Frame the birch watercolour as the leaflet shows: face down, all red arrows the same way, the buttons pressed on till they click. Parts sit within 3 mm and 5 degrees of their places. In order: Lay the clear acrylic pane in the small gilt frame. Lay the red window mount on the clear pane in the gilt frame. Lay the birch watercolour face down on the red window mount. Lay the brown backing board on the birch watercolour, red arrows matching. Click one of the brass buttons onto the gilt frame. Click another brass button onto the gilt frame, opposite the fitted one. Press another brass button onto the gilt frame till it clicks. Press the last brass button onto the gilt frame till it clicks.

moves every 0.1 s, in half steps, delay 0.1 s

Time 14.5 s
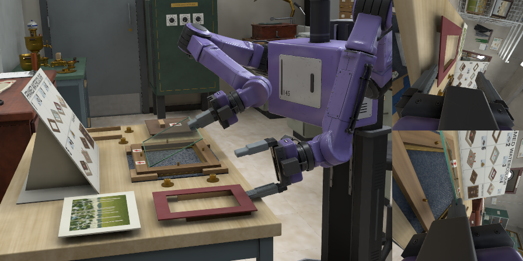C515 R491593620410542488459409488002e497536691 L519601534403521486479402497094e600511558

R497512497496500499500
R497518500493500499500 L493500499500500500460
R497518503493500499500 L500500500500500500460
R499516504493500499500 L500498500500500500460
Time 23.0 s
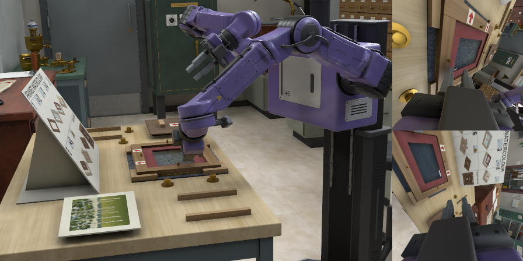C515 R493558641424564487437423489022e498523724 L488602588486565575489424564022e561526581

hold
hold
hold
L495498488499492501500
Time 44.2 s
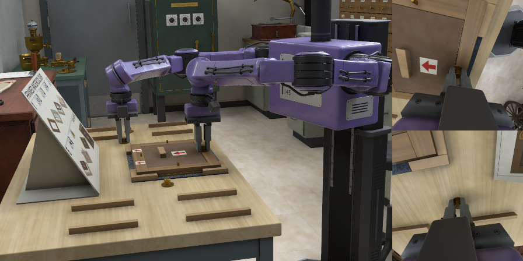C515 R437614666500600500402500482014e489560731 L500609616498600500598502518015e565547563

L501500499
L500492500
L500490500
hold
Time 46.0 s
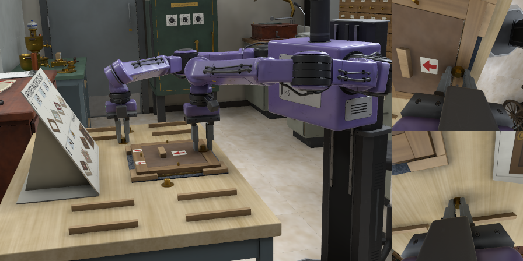C515 R436614666500600500402500482014e489559731 L500608616500600500598500517031e565547563

R514460467 L499464462500470500500
R526458437e495488461 L489468431500450500500
R534462410 L477478405500434500503
R544472384500500500500 L460490385500426500500
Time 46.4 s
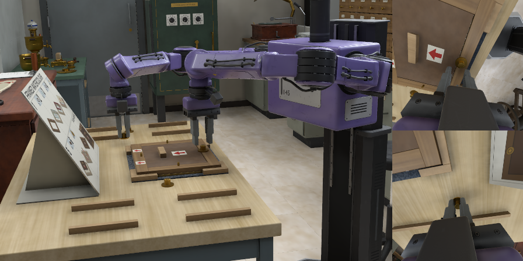C515 R438608661500600500402500482014e489557728 L499602610500600500594500533031e567544561

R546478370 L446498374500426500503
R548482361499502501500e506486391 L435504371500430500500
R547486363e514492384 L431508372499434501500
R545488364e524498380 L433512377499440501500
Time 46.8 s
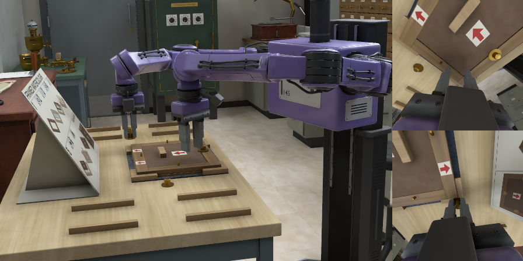C515 R446604639500600500402500483014e488554711 L491601589500600500570500571035e569545558

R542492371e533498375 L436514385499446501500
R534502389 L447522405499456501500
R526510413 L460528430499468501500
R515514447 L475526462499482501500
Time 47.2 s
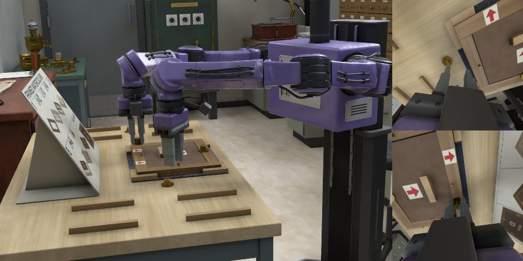C515 R454602616500600500401500483014e494553689 L479603568500600500542500591035e563549564

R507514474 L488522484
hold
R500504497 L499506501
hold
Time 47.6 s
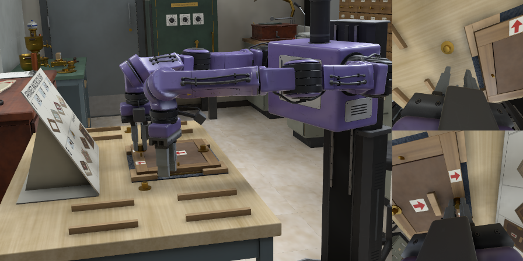C515 R456605608500600500401500483014e498554681 L476608563500600500534500594035e560552567

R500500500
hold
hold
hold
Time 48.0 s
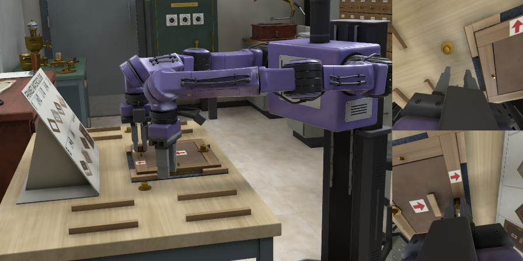C515 R456605608500600500401500483014e498554681 L476608563500600500534500594035e560552567

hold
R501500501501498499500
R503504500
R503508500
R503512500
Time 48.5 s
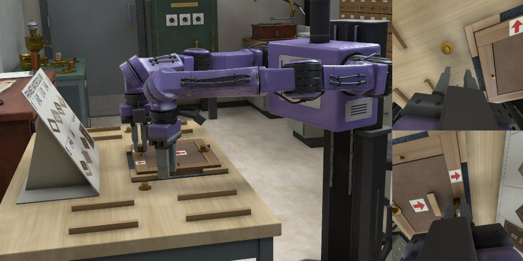C515 R456605608500600500402500482014e498554681 L476608563500600500534500594035e560552567

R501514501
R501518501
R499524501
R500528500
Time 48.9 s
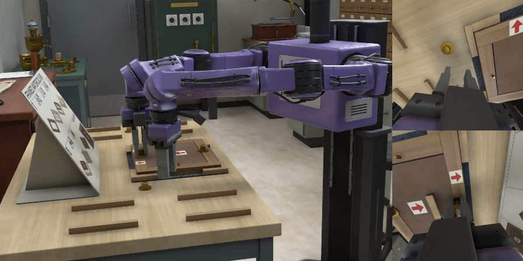C515 R456608608500600500402500482014e498555681 L476608563500600500534500594035e560552567

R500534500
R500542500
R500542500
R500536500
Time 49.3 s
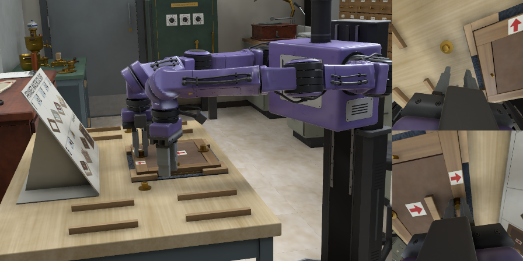C515 R456609608499600499402499483014e497556681 L477607563499600500534501594035e560552567

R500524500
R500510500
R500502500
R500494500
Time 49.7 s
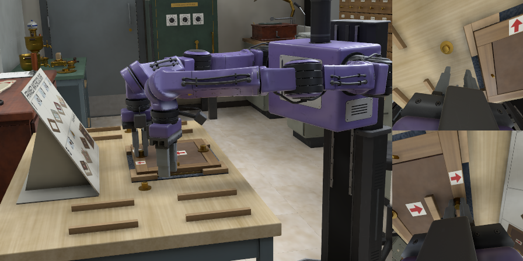C515 R456609608500600500402500482014e498556681 L476608563499600500534500594035e560552567

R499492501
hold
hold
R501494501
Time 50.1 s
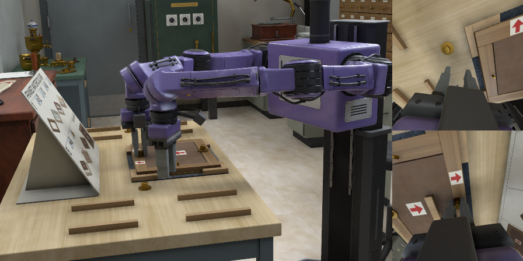C515 R456608608500600500402500482014e497555682 L476608563500600500534500594035e560552567

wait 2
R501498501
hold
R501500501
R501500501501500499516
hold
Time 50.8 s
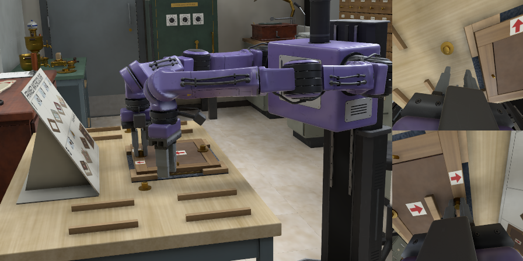C515 R456609608500600500402500482014e497555681 L476608563500600500534500594035e560552567

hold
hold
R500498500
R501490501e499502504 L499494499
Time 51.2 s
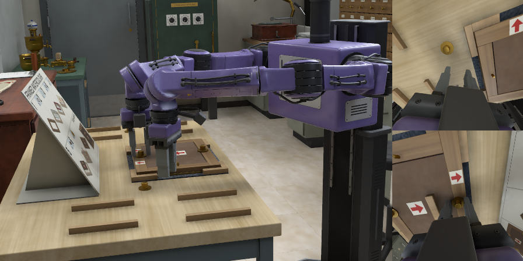C515 R456608608500600500402500482030e498555681 L476608563500600500534500594035e560552567

R499480507500498500500e496498510 L499486499499504501500
R497472527500494500500e482494532 L496476499496520502500
R489468555500488500500 L492472501493538502500
R481474590499478499500 L483474501489564501500
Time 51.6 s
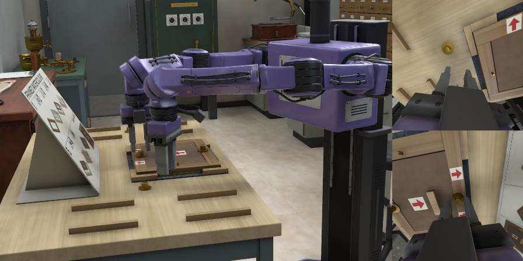C515 R456605611500600501402500480030e497555683 L476605562499600499540502591035e560551567

R475482622499470499500 L476480500483586501500
R472490643500466497500e464508644 L471488496479604500500
R473494652501464499503e476516645 L470494492476612497500
R471498653501462499500 L470496489474616493500
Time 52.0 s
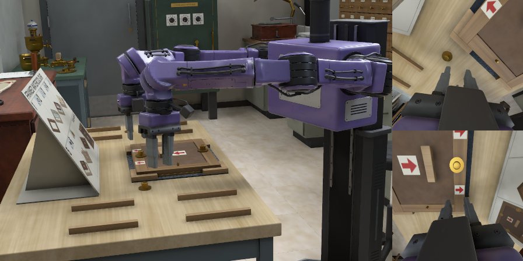C515 R451601632501600500407500464030e489553704 L471602562496599490581509558035e558548571

R470502655501460499504 L470500489473616492500
R470502655501462499500e512512625 L468504488472612489500
R470504655501462499500e520520619 L469510486472602489500
R470504655501462499500e527522609 L471518488475582489500
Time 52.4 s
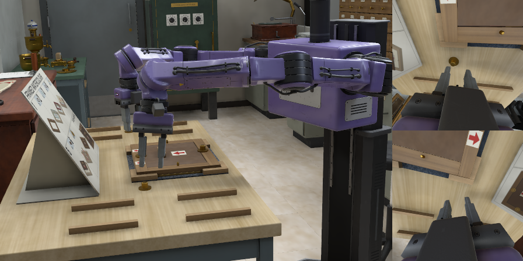C515 R446601659500600500418500443034e489556728 L466602560490597479599508489035e556548575

R467506655501462499500 L477522487481560491500
R468508651500464500500 L485526492488534495500
R469510641500466500500 L493520493494516498500
R476518615500472500500 L498512496
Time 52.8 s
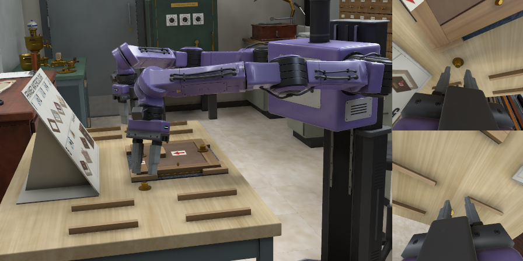C515 R440603687500600500433500426034e494559747 L462606558486595472590500456035e554551579

R483526586501480499500
R490528550 L500502500
R494522524501496501500
R499514507501498501500
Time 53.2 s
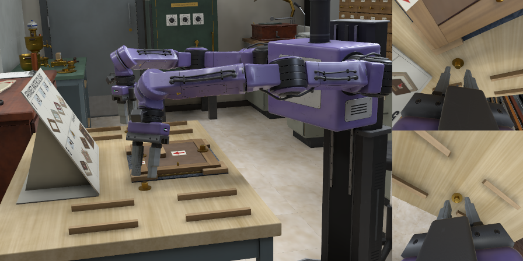C515 R437607701501600500442500418034e499560756 L462607558486595472589500455035e553552579

hold
hold
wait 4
L501506499
L500514497
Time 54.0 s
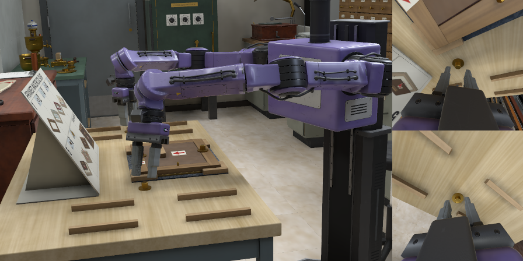C515 R437608702500600500443501418034e499561757 L462607558486595472589500455035e553552579

L498526496501502501500
L498530496
L498526496
L499516499
